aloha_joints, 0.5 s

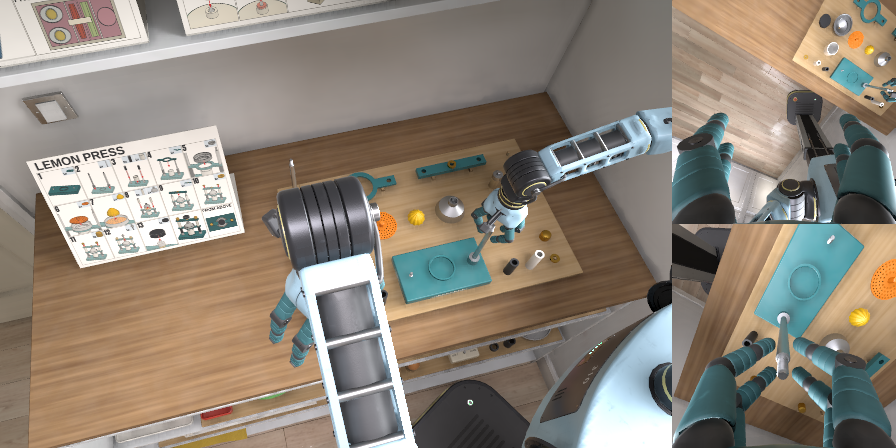R joints 108 59 -120 122 -90 73 -122, 399 -221 1047, 0 0 -100, 100 5 0, 17, tips 18 -16 131, 19 17 131, -19 17 131, -19 -16 131. L joints 160 35 -128 72 -42 116 -61, 412 261 1467, 0 0 -100, 0 -100 0, 112, tips 19 66 131, 19 -66 131, -19 -66 131, -19 66 131. Torso joints 832. Base. Camera 270 383 2047, 33 -32 -89, -69 -73 0
[2.793, 0.606, -2.242, 1.259, -0.729, 2.017, -1.062, 1.00, 0.019, 0.066, 0.131, 0.019, -0.066, 0.131, -0.019, -0.066, 0.131, -0.019, 0.066, 0.131, 1.885, 1.036, -2.093, 2.131, -1.568, 1.275, -2.134, 0.15, 0.018, -0.016, 0.131, 0.019, 0.017, 0.131, -0.019, 0.017, 0.131, -0.019, -0.016, 0.131, 0.832, 0.000, 0.000, 0.000]

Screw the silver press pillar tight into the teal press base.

[2.793, 0.605, -2.242, 1.259, -0.729, 2.017, -1.062, 1.00, 0.019, 0.066, 0.131, 0.019, -0.066, 0.131, -0.019, -0.066, 0.131, -0.019, 0.066, 0.131, 1.860, 1.014, -2.068, 2.092, -1.561, 1.280, -2.649, 0.00, 0.018, -0.002, 0.125, 0.019, -0.003, 0.123, -0.019, -0.004, 0.123, -0.019, 0.005, 0.122, 0.832, 0.000, 0.000, 0.000]
